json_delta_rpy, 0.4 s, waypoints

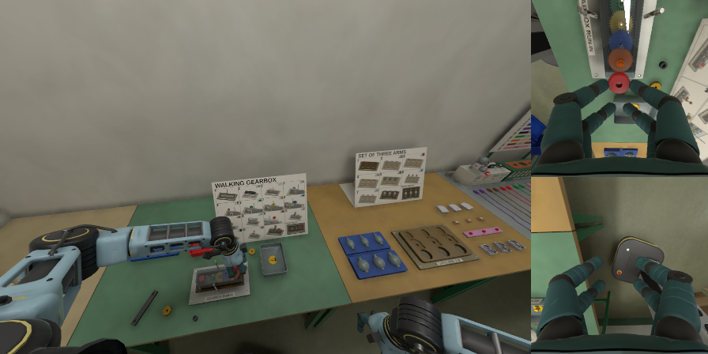R 261 -255 129, -1 0 -100, -95 -32 0, 41, tips 19 -29 131, 19 28 131, -19 28 131, -19 -29 131. L 389 164 116, 4 -13 -99, 94 34 -1, 25, tips 18 20 132, 19 -22 131, -19 -13 130, -19 13 130. Base. Camera 136 16 779, 74 15 -66, 20 -98 0

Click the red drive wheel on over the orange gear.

{"right": {"position": {"x": 0.0, "y": 0.2, "z": 0.0}, "index": {"index_x": 0.0, "index_y": 0.3, "index_z": 0.1}, "middle": {"middle_x": 0.0, "middle_y": 0.4, "middle_z": 0.1}, "ring": {"ring_x": 0.0, "ring_y": -0.4, "ring_z": 0.1}}, "left": {"position": {"x": 1.9, "y": -4.2, "z": -18.5}, "rotation": {"roll": 0.0, "pitch": -0.3, "yaw": 0.0}, "grip": 0.09, "thumb": {"thumb_x": 0.0, "thumb_y": -8.0, "thumb_z": -3.0}, "index": {"index_x": 0.0, "index_y": 12.4, "index_z": -4.0}, "middle": {"middle_x": 0.0, "middle_y": 3.2, "middle_z": -1.1}, "ring": {"ring_x": 0.0, "ring_y": -4.0, "ring_z": -1.1}}}
